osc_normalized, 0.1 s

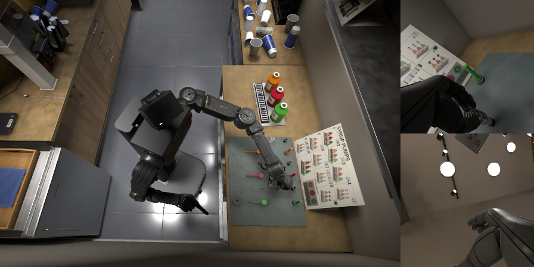R 353 -246 371, 80 -18 57, -57 2 82, 81, tips 13 -10 103, 18 89 104, 3 90 105, -11 90 102, -24 88 86. L 701 72 92, 0 0 -100, -100 -1 0, 14, tips 13 -24 104, 21 -48 105, 5 -52 105, -8 -33 49, -18 -33 44. Base. Camera 396 -308 1275, -19 37 -91, 91 42 -1

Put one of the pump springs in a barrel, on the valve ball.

[0.000, 0.000, 0.000, 0.000, 0.000, 0.000, -1.00, 0.000, 0.000, 0.000, 0.000, 0.000, 0.000, 0.000, 0.000, 0.000, 0.000, 0.000, 0.000, 0.000, 0.000, 0.000, -0.007, 0.008, 0.002, 0.000, 0.000, 0.000, 1.00, 0.000, 0.000, 0.000, 0.000, 0.000, 0.000, 0.000, 0.000, 0.000, 0.000, 0.000, 0.000, 0.000, 0.000, 0.000, 0.000, 0.000, 0.000]
